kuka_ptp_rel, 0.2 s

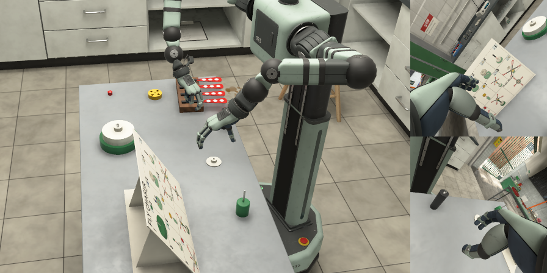R joints 113 32 24 118 2 -17 -121, 340 -118 140, -1 1 -100, -29 96 1, 46, tips 13 9 104, 20 68 105, 5 69 105, -9 34 55. L joints 153 70 30 120 49 2 -60, 469 321 321, 0 0 -100, -97 26 0, 81, tips 13 10 103, 18 -89 104, 3 -89 105, -11 -90 102. Torso joints 814. Base. Camera 1064 1405 1292, -36 -70 -61, -90 43 4

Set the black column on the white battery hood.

R: PTP_REL {A1 0.36, A2 -4.46, A3 0.29, A4 4.83, A5 2.24, A6 -0.73, A7 -8.57}
R: GRIP(46.3)
L: PTP_REL {A1 0.08, A2 -0.03, A3 0.04, A4 0.01, A5 0.08, A6 -0.06, A7 0.06}
